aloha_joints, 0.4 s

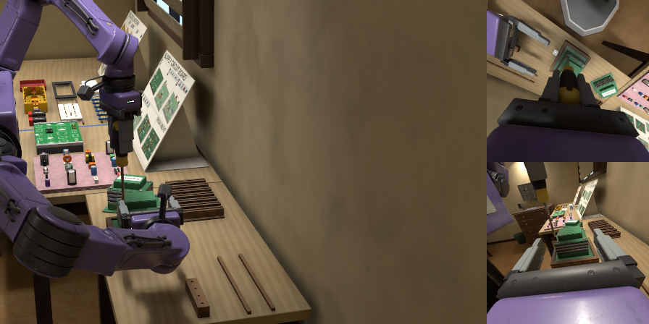R joints 82 77 68 122 22 -52 68, 380 -99 922, 2 100 0, 100 -2 0, 94. L joints 155 10 59 110 -6 -80 110, 341 -20 1037, 0 0 -100, -34 94 0, 32. Torso joints 676. Base. Camera 120 -1618 1591, 28 90 -35, 96 -29 2
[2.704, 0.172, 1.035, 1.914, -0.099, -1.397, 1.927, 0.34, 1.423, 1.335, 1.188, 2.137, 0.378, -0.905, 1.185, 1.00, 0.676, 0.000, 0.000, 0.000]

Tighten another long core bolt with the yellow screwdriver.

[2.564, 0.236, 1.148, 1.918, -0.231, -1.482, 1.545, 0.00, 1.423, 1.333, 1.188, 2.135, 0.379, -0.904, 1.185, 1.00, 0.676, 0.000, 0.000, 0.000]
